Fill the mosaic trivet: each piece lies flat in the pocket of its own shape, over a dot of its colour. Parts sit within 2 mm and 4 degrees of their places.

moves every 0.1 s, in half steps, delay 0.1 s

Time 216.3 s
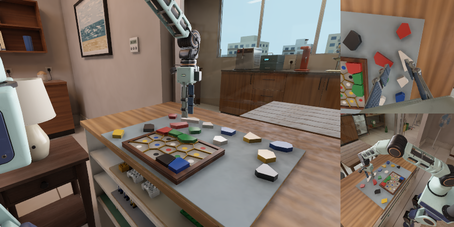C517 R521552429500600499546501589052e468436374

R522504529
R510500513503498500500
R504498504
hold
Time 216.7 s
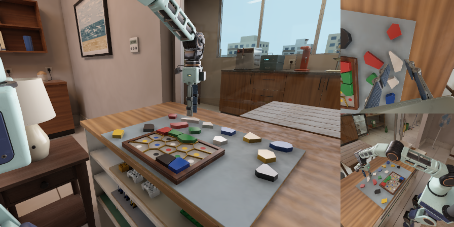C517 R525553434500600499542501591052e473446375

R499500501501500499500
hold
hold
hold
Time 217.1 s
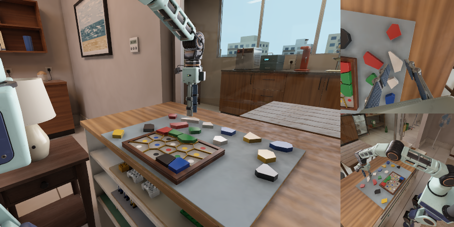C517 R525553435500600500542500591052e472445375

R500512500
R500522500
R500526500
R500524500
